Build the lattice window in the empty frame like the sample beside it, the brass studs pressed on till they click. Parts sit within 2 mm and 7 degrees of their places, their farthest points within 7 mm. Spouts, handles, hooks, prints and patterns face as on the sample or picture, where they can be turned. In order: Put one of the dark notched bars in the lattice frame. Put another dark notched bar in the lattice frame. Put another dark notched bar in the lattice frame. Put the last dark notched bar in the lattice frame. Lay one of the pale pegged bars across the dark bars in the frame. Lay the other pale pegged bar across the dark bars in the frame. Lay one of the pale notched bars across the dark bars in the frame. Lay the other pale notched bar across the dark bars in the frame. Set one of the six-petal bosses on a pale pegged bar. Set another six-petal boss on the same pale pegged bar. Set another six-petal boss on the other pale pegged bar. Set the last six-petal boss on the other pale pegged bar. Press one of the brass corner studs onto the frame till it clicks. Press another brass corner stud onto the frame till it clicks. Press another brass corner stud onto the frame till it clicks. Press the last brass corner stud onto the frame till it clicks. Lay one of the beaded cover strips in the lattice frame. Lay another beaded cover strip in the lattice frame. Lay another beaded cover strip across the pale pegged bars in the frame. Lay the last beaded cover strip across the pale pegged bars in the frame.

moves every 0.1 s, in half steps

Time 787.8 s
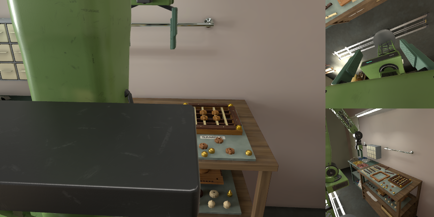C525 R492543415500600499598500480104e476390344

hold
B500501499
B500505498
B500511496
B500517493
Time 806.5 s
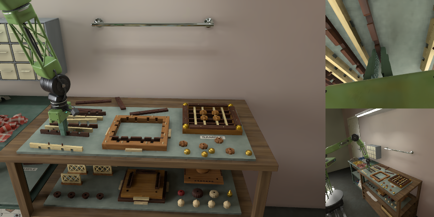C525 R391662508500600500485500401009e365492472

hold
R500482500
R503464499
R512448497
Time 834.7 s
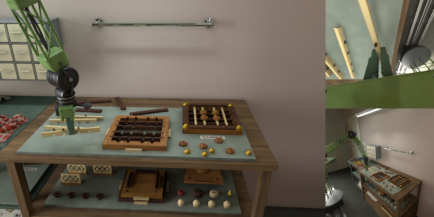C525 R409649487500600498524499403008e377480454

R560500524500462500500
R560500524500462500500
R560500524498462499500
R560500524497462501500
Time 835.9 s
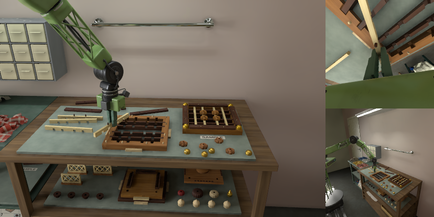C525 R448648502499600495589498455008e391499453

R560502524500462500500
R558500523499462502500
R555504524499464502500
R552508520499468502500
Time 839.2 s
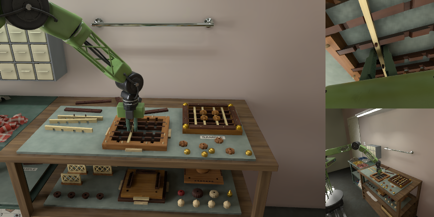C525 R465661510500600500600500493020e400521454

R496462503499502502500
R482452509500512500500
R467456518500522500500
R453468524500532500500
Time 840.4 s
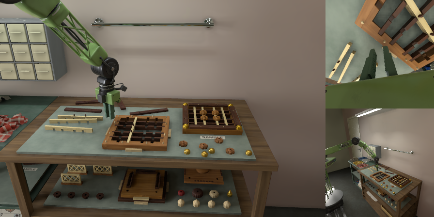C525 R438650525500600500575500434020e383504464

R443500528500538500500
R443500531500538500500
R443500531499540502500
R442502530499540502500
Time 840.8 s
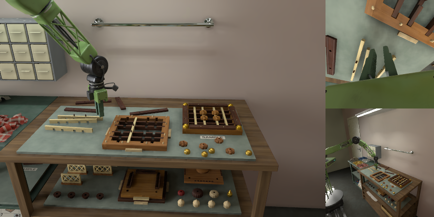C525 R425650531500600500553500415020e375502470

R443500528500538500500
R443500528500538500500
R444500529500538500500
R443500531500538500500
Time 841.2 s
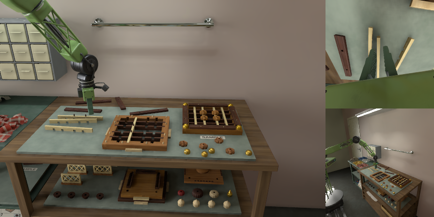C525 R413650537500600500526500403020e368501475

R443498531500538500500
R444500529500538500500
R448502526500536500500
R462508520500526500500
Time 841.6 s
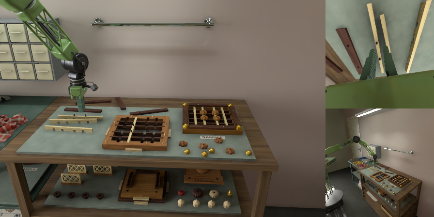C525 R401650543500600500498500400020e360500479

R477514511502516501500
R491512505
hold
hold
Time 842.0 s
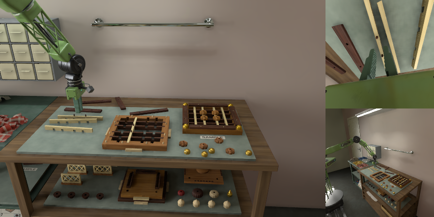C525 R398652545500600501491501400020e358501481

hold
R501516498
R501532498498500499500
R500538500
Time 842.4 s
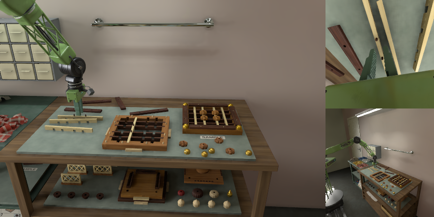C525 R399656545500600500491500400020e359503482

R500534500
R500530500
R500528500
R498516499
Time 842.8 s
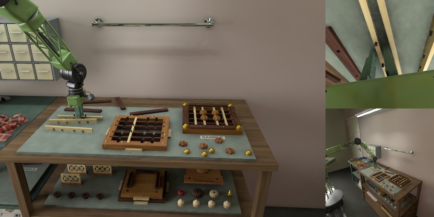C525 R398662545500600500491500400020e360508483

R500504500
hold
R500500500500500500481
hold
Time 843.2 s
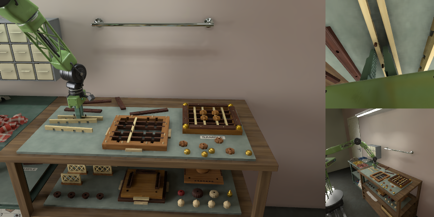C525 R398662545500600500491500400014e360509484

hold
hold
hold
hold
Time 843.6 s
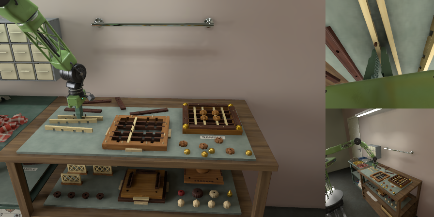C525 R398662545500600500491500400009e360509484

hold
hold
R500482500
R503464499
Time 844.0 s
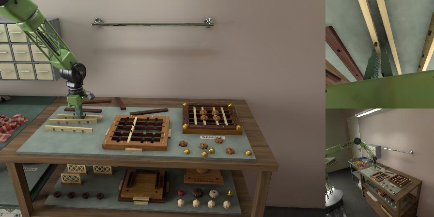C525 R398660545501600500491500400008e360508483

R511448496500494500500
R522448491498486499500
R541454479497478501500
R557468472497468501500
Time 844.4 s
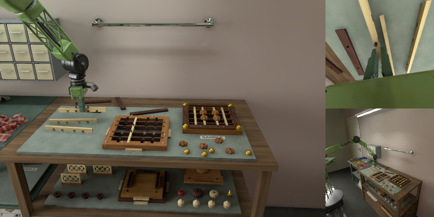C525 R405650542500600499504499400010e361500479

R567484470499464502500
R568494472500462500500
R566498472498462499500
R567500470497464501500
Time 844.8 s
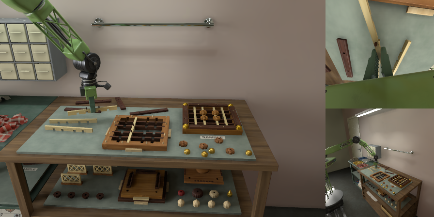C525 R419648536500600498532498405009e369501474

R567500470499464502500
R567500470500462500500
R566500472498462499500
R566500472498464499500
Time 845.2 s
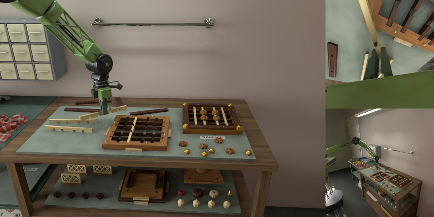C525 R434648529500600497557497418008e378504468

R567502470499464502500
R567500470499462502500
R567500470499462502500
R565500469497464501500
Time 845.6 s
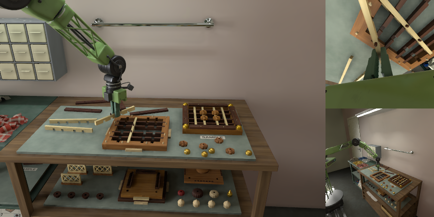C525 R448648523500600497577498436008e386509463

R567500470498464499500
R566500472500462500500
R567500470499462502500
R567500470499462502500
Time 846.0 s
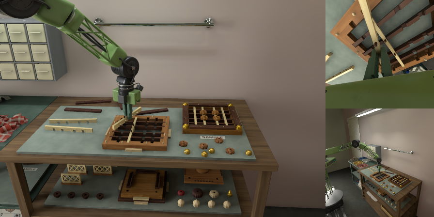C525 R462648516500600496592499460008e394514457

R567502470499464502500
R566500472499464502500
R562504472497466501500
R554512475497470501500
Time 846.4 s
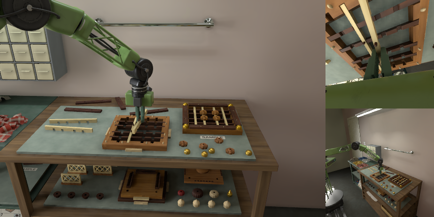C525 R476649510499600494599500485008e401521452

R536518484500480500500
R519526491500490500500
R507518499
R500506500500498500500
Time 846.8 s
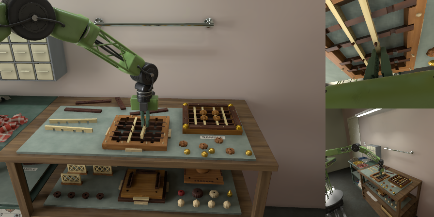C525 R480653508500600494600500493008e404527451

hold
hold
R499510502
R499518502
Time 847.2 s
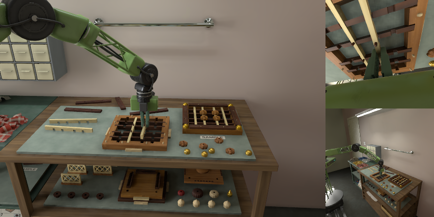C525 R480654508499600494600500493008e404528451

R498518504
R500510504502500501500
R500510504507500499500
R500516504512500499500
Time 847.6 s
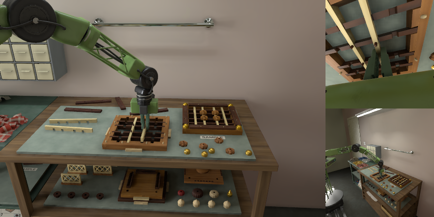C525 R480657509500600498600500493008e405529450

R499520502509500500500
R501524498
R500532500
R500534500
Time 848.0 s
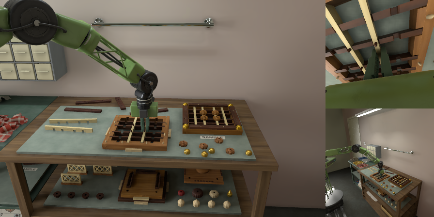C525 R480661509500600500600500493009e406531450

R500526500
hold
hold
R500510500500500500511
R498504499
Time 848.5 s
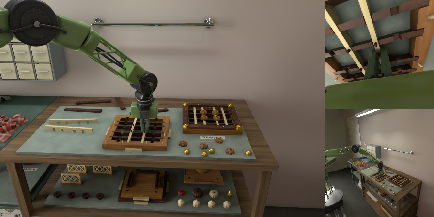C525 R480661509500600500600500493009e406531450

R498502499
R500494500
hold
hold
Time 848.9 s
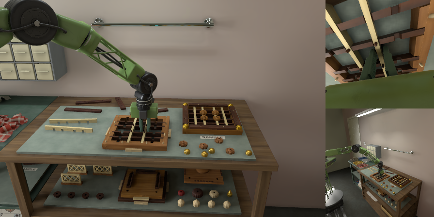C525 R479661509500600500600500493020e406531450

hold
hold
R500482500
R497466501
R484454501502490501500
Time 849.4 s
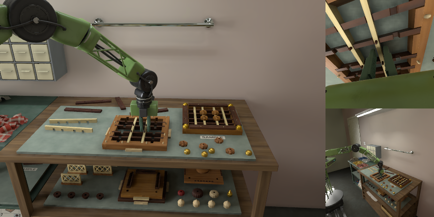C525 R479657509500600500600500493020e405528450

R465458504499480502500
R449466505500472500500
R438478506500466500500
R436490505500464500500
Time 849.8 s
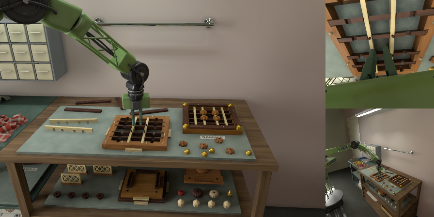C525 R469650510500600501599500513020e400515451

R434496504499462502500
R433498506499462502500
R433500506500462500500
R433500506500464500500
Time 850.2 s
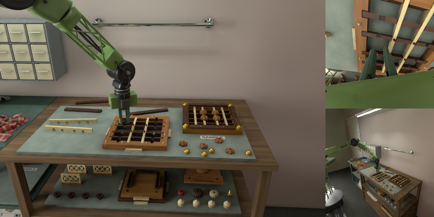C525 R455650511499600501592500540020e394507454

R433500506500464500500
R435500507500464500500
R436498505500462500500
R433500506500462500500
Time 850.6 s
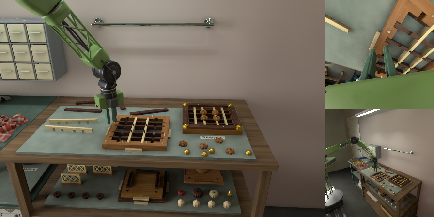C525 R441650513500600501577500563020e387500458

R433500506500464500500
R436500505499464502500
R436500505499462502500
R435500507500462500500
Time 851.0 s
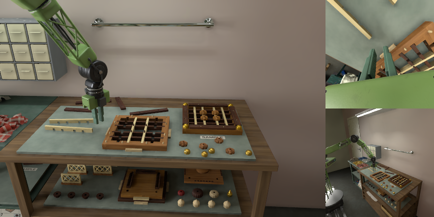C525 R427650514499600500557500582020e380495462

R433498506500464500500
R433500506500464500500
R436502505500464500500
R436500505500464500500
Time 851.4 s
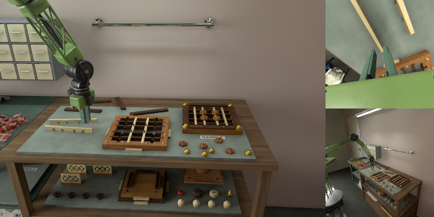C525 R413650515500600500532500595020e372490465

R440500505500468500500
R458508505500476500500
R477514502499486502500
R491512500499494502500
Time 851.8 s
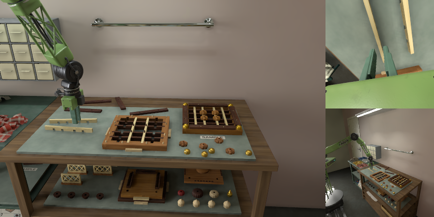C525 R403651516499600500515500599020e368489468

hold
hold
R500502500
hold
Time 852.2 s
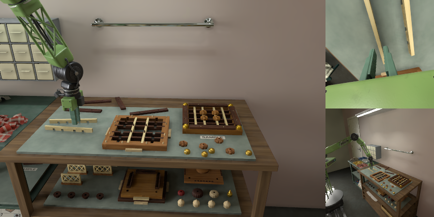C525 R403652516499600500514500599020e368489469

R500500500
R493500501
R479502503
R464506505
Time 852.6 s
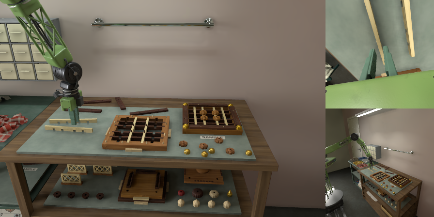C525 R401652516499600500514500599020e366489469

R455510506
R463516504
R474522503
R486526502
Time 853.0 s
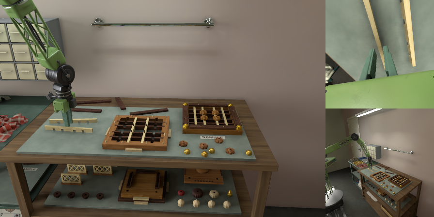C525 R393655517499600500514500599020e363490473

R495528502
R500528500
R500528500
R498520499
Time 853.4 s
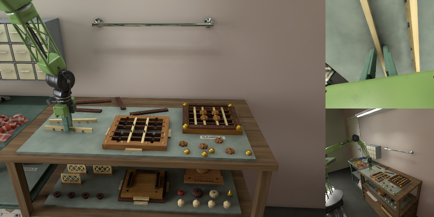C525 R393661517499600500514500599020e364495475

hold
R500500500
R500500500500500500481
hold
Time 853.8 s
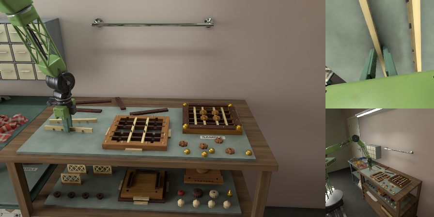C525 R393662517499600500514500599016e364496475

R500500500
hold
hold
hold
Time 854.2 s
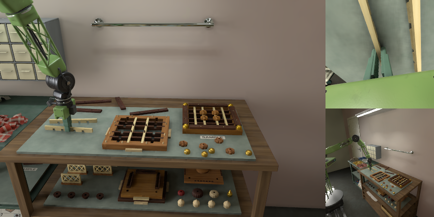C525 R393662517499600500514500599009e364496475

hold
hold
R500482500
R502464501
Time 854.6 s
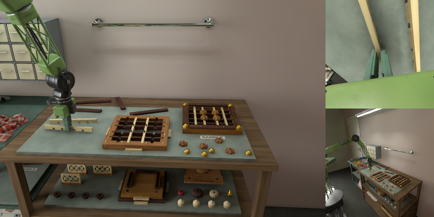C525 R393660518499600500514500599008e363495475

R510444498498504499500
R521440497498510499500
R544446496500520500500
R567460494499530502500
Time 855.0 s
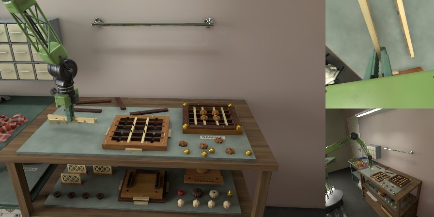C525 R399648517499600500525500597008e363486470

R579480491497534501500
R583492493498536499500
R581498492498536499500
R583500493498536499500
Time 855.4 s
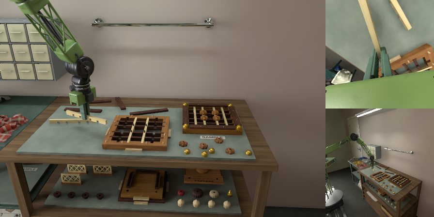C525 R417647515498600498549502587008e373489465

R583500493499536497500
R581500492499536497500
R582502490498536499500
R583502493500536500500
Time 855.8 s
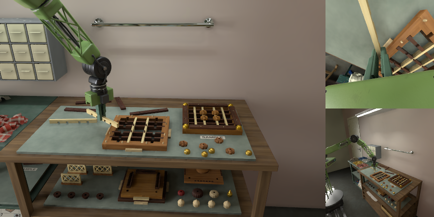C525 R435647513499600497571503570008e382495460

R583500493499536497500
R581500492499536497500
R581500492499536497500
R583498493499538497500
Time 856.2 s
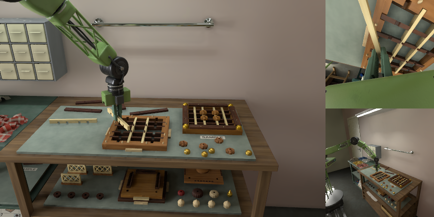C525 R452646511499600497587502549008e390503456

R581500492499536497500
R583502493498536499500
R581500492498536499500
R581500492499536497500
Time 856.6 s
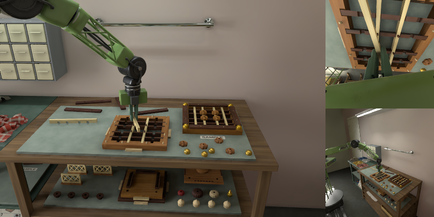C525 R470646510499600495597502523008e398514452

R581502492499536497500
R580502494499536497500
R572512492499532497500
R558520494499526497500
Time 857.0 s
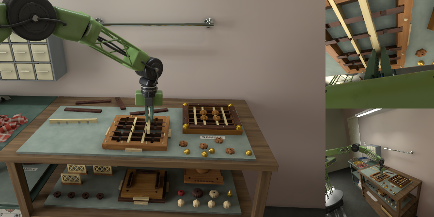C525 R486648508499600495600501498008e406528449

R537528497501516498500
R518532500
R504520500501502498500
hold
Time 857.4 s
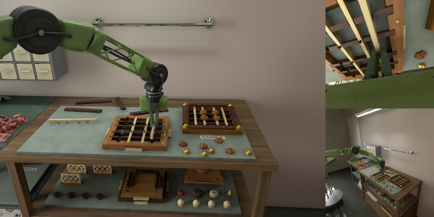C525 R489653508499600495600500493008e408537448

hold
hold
R502510501
R502518501
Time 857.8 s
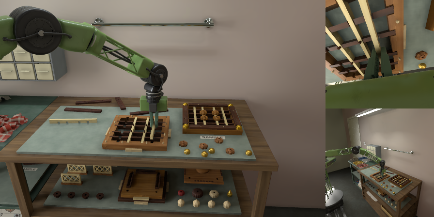C525 R490654508500600495600500493008e408537448

R501518503
R499510506
R499510506507500499500
R501516503512500499500
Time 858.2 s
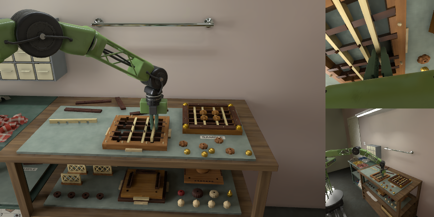C525 R490657509500600498600500493008e409539448

R501518498509500500500
R500522500
R500528500502500501500
R500526500
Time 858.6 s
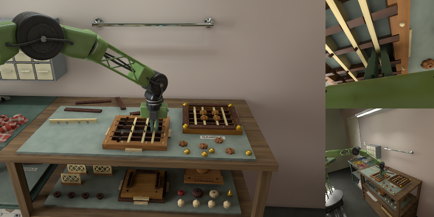C525 R490661509500600501600500493009e410541447

R500518500
hold
hold
R500510500500500500511
R500502500
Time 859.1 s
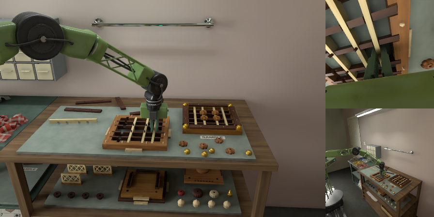C525 R490662509500600501600500493013e410541447

hold
R500494500
hold
hold
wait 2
